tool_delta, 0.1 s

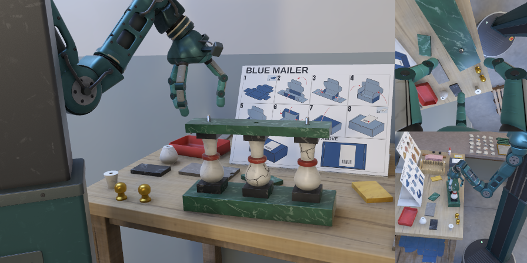R -20 196 990, 3 100 -3, -98 2 -18, 101, tips 0 -59 153, 51 29 153, -51 29 153. Base. Camera 428, -2 25 97, 100 6 0

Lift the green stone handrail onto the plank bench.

R533448495500499501501t500500500i500500500m500500500 B500500500
